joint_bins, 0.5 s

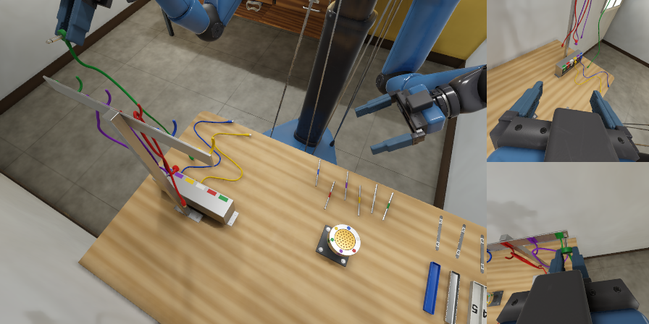R joints 16 44 110 18 -100 -10, 694 -322 566, 82 8 -56, 10 -99 0, 18. L joints 36 2 136 66 -109 -45, 440 237 394, 55 -66 -50, -77 -64 0, 94. Torso joints 753. Base. Camera 858 198 831, -39 -30 -87, -57 82 -3

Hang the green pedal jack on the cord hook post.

128 129 127 128 128 128 1 128 128 128 128 128 128 255 128 128 128 128
